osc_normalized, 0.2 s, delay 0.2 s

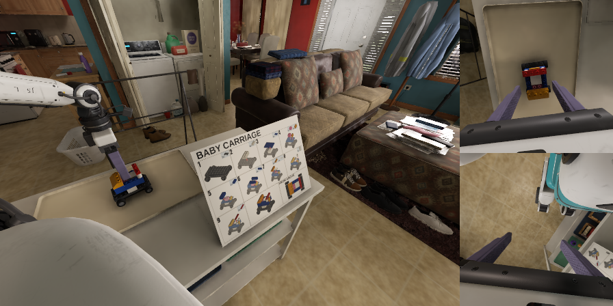R 242 -185 285, 0 0 -100, 0 100 0, 128. L 273 604 127, 0 0 -100, -27 -96 0, 82. Base. Head 35 38. Camera 140 49 529, 65 45 -61, 57 -82 0

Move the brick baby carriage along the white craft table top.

[0.000, 0.000, 0.000, 0.000, 0.000, 0.000, -1.00, -0.010, 0.003, -0.021, 0.000, 0.000, 0.000, -0.28, 0.000, 0.000, 0.000, 0.000, 0.000]
